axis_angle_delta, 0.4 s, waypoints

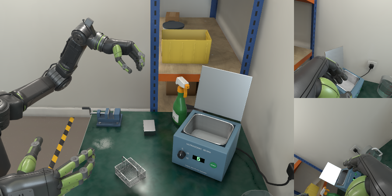R 398 -105 396, 23 97 -2, 97 -23 -7, 96, tips 15 -12 123, 21 106 124, 4 106 125, -13 107 122, -28 104 102. L 513 328 368, 47 -64 -61, -87 -44 -21, 25, tips 15 -27 124, 21 -66 125, 4 -67 125, -12 -67 122, -28 -69 109. Camera 586 -531 792, -3 84 -54, 100 3 0

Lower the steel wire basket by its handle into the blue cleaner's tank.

right position: 0.0 0.0 0.0; rotation: 0.62 -0.66 0.42 0.1
left position: 1.1 -3.6 -6.5; rotation: 0.48 0.65 0.59 25.3; gripper: 2.5; thumb: 0.0 0.0 0.0; index: 0.0 0.0 0.0; middle: 0.0 0.1 0.0; ring: 0.0 0.0 0.0; little: 0.0 0.0 0.0
